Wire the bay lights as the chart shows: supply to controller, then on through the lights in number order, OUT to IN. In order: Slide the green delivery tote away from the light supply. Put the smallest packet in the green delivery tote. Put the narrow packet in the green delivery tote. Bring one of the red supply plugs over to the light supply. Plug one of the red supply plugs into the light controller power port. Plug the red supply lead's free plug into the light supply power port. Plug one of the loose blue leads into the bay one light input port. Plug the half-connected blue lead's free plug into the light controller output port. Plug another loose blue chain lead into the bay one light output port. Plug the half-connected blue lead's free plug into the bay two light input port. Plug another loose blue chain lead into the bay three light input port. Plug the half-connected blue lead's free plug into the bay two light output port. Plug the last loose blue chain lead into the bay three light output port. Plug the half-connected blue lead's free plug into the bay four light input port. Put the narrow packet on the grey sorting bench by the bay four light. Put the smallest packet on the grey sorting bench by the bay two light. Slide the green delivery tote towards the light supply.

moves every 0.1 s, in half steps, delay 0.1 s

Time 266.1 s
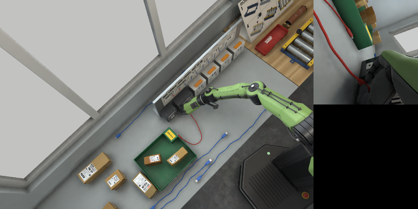C569 R477896383450582528428479434001t520533608i519554606m507545562r490543555e568813371

R499498497
R499498497502500497500
R499498497
hold
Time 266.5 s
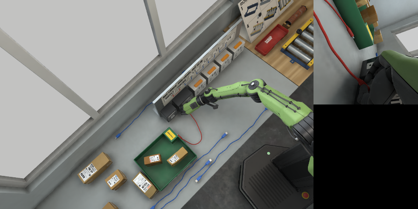C569 R477896382452583529427481434001t520533608i519554607m507545562r490543555e569812373

R499498497500498500500
hold
Rt500519488i503487491
Rt500507497i501495498
Rt500499500i500501500
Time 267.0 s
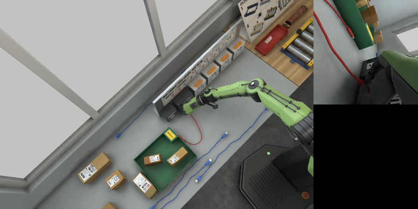C569 R477896382452583529428481434001t520533608i519554607m507545562r490543556e569812373

R499500497t500498500i500502500
Rt500496500i499504500
Rt500495500i499505500
Rt499496499i499506500m500499505r500498504
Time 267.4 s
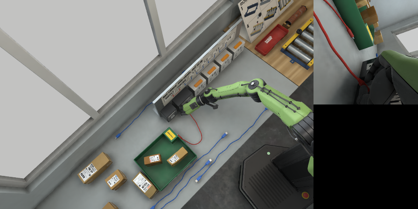C569 R477896382452583529428481433006t520530608i519557607m507545562r490543556e569812373

Rt498500499i499505501m500499506r500497506
Rt498503499m500500506r500497507
R504500498501500498500m499500506r500499505
R506500494502500497500t499502499m499500505r501500506
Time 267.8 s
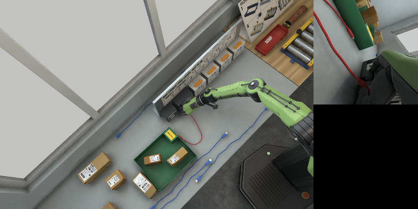C569 R477896382452583529428481433009t518529607i518563608m507544569r490540562e569811373

R507498492504500498500m500499503r500500504
R507498492504500498500m500500502r500500501
hold
hold
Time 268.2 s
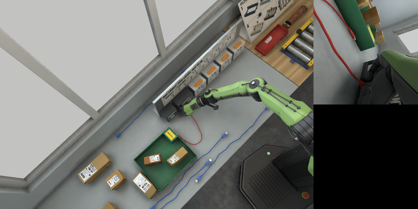C569 R479896381454583531427484433007t518531606i518563608m506543573r490540566e570810373

hold
hold
hold
R501498498t500505500i501495500m500500501
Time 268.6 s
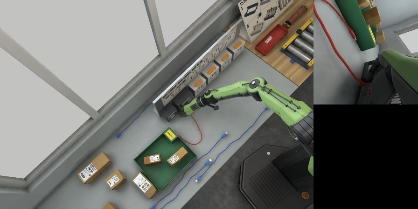C569 R479896381454583530427484433007t518531606i518563608m506543574r490540566e570810374

hold
Ri501495500
Rt500497500i500495500
Ri500495500
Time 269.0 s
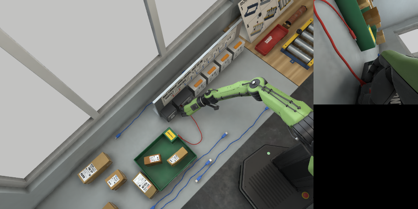C569 R479896381454583530427484433001t518534607i519557608m506543574r490540566e570810374

Rt500497500i500495500
Rt500501499i500499499
Rt501505498i501497497m500500498r500500499
Rt501509497i502494496m500500497r500500497
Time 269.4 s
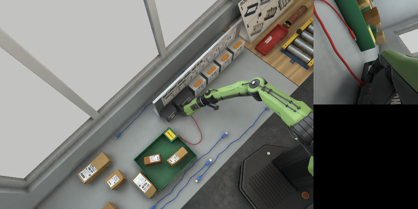C569 R479896381454583530427484433001t518533606i519554607m506543574r490540566e570810374

Rt501510496i502492495m500500497
Ri501491495m500500497r500500497
Rt500510495i500490495m500500497r500500497
Rt500505498i500496499m500500497r500500497
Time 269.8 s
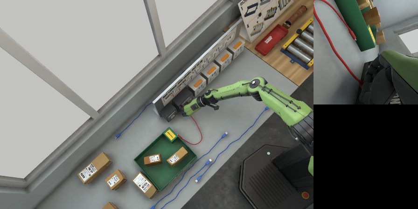C569 R479896381454583530427484433000t518538604i520549605m506543570r490540562e570810374

Rt501506498i501495498m500500497r500501497
Rt501507497i501494497m500500497r500501497
Rt501508497i501493497
Rt501509496i501493496m500501499r500501500
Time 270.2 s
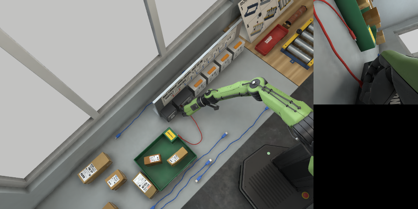C569 R479896380454583530428484433000t518538605i520549606m506543566r490541558e570810374

Rt501510496i502492496m500501500
Rt501511495i502492495
R498502503t501512494i502491494m500500501
R497502505499500502500
R496502507t501513493i502490493
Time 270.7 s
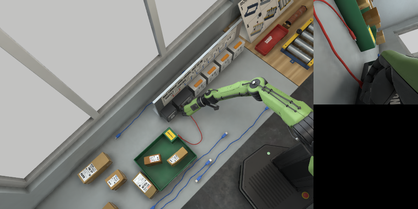C569 R479895381453583530428484433000t518539605i520549606m506544566r490542559e570810374

R495502509498500503500
R496502511t502514492i503489492m500500499
R497504510498502503500
R495504509498502503500t502515492i503488492
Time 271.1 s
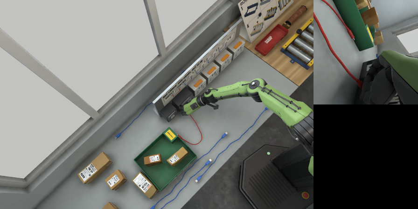C569 R478895382452583529428482433000t518539605i520549606m506544566r490542559e569811373

R496504507t502515491i503487491r500500499
R495504509498502503500t502516491
R494504510t502516490i503486490m500501499
R496504511499502502500t502517490r500501499
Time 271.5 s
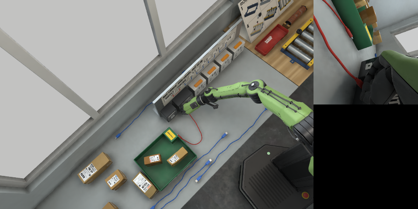C569 R477895382450582528428478434000t518539605i520549606m506544565r490542558e568812371

Rt502517489i503485489
Rt503518489m500500499
R498504511498502499500t503518488i504484488
Rt503519488
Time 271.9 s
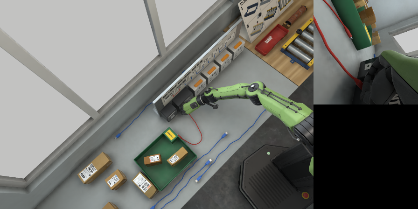C569 R477895382449581528429478433000t518539605i520549606m507545564r489542557e568813370

Rt503519487i504484487m500500499r500501500
Rt503520487i504483487
hold
Rr501500500
R503500507496502495500t503517489i503486489
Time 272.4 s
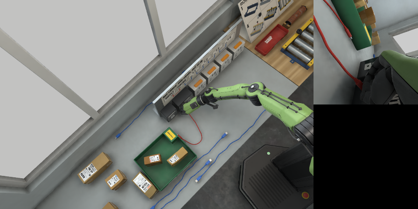C569 R477895382448581528429477433000t518540605i520549606m507545563r489543556e568813370

R509494496493500491500t501507496i501497496m500499505r501499504
R513476489489496487500t500494501i498511500m500499509r501498508
R516452484485494482500t500489501i498516501m500500508r500499506
R512440479483498481500m500500503
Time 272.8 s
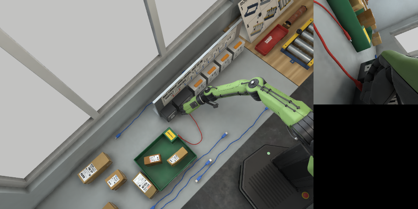C569 R478891381454586522429479433001t518535606i519559606m507544571r490541563e570806377

R500446472482508483500t500493501m500500502r500499504
R485462470483520485500m500500503r500499503
R475474469485530491500
R471482471487536495500
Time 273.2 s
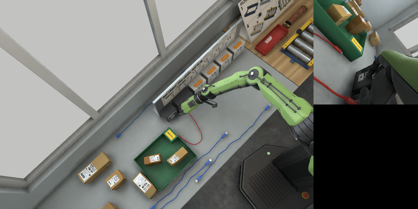C569 R477883375466593516419480445011t518528607i518566607m507544574r490540566e567795382

R472482472488536497500
R476480474487536499500
R477482477486536501500
R478484482487538502500
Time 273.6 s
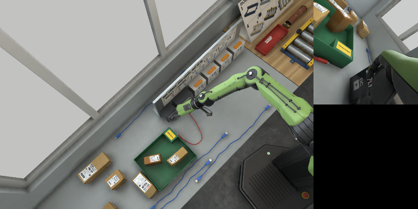C569 R472879369471594515408477470012t518528607i518566607m507544575r490540566e565795381

R480484486489538503500
R485484491489538503500
R487486495489536503500
R489488498488536504500
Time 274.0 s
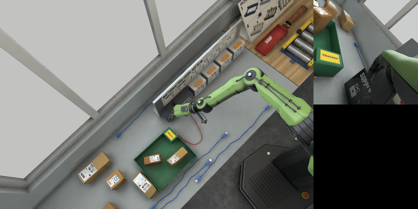C569 R468876368473595515404473498012t518528607i518566607m507544575r490540566e564797380

R490490501490538506500
R491492504491538504500
R494492506491536504500
R498492508490536506500
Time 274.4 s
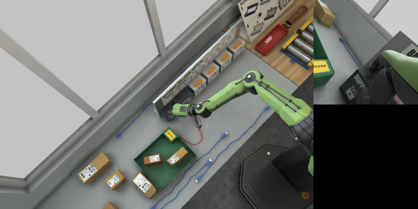C569 R467874368474596515408471525012t518528607i518566607m507544575r490540566e564800378

R498492508490538506500
R501494510490538506500
R502496508490538506500
R504496509492538505500
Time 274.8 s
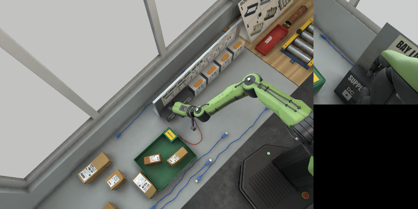C569 R467873370475596514419471551012t518528607i518566607m507544575r490540566e563804375

R506498510492538505500
R507498511492538505500
R509498512492538505500
R511498509492538505500
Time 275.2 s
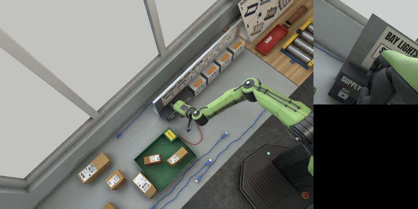C569 R468873372475596515437472573012t518528607i518566607m507544575r490540566e562807371

R514498508491538507500
R514498508493538508500
R514498508494538506500
R515498506495538504500
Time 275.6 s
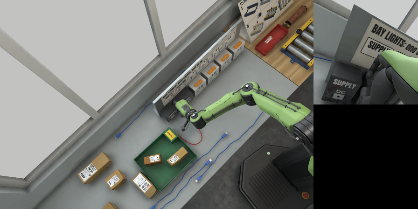C569 R471873374475595517461474588012t518528607i518566607m507544575r490540566e560811367

R516498508494538506500
R518498506494538506500
R519496504497538505500
R520496502497538505500
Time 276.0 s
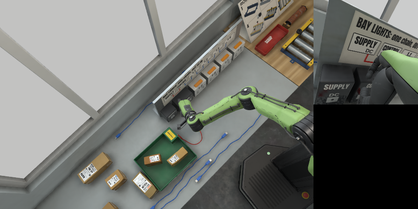C569 R474873375476595520487477596012t518528607i518566607m507544575r490540566e558813363

R520496502497538505500
R520496502499536506500
R520496502500534504500
R517496499500528504500
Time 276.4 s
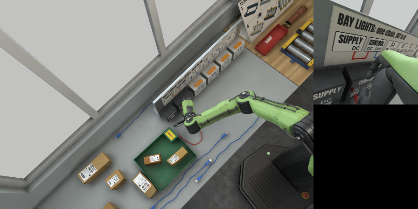C569 R478872376478595524513478597012t518528607i518566607m507544575r490540566e555815359

R513496498501520503500
R509498501501512503500
R504500500500506500500
hold
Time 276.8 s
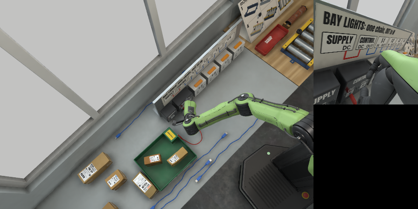C569 R480872376479594526524479595012t518528607i518566607m507544575r490540566e554816357

hold
hold
B497500501
B489500504
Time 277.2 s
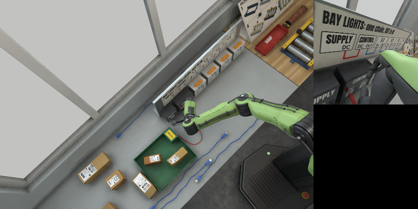C569 R480872376479594526524479595012t518528607i518566607m507544575r490540566e554816357

B482500507
B483500507
hold
hold
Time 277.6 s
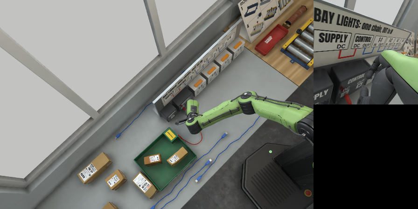C569 R485871377479594526522479595012t518528607i518566607m507544575r490540566e558816359

hold
hold
hold
R505496503
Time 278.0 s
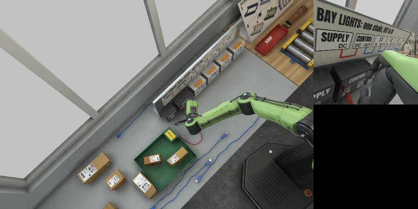C569 R483872376479594526522479595012t518528607i518566607m507544575r490540566e558816359

R502498501
hold
hold
hold
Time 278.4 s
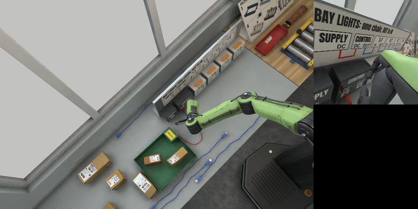C569 R484872377479594526522479595012t518528607i518566607m507544575r490540566e558816359

hold
R502506501e500508500
R500522500e500522500
R498540499e501538498
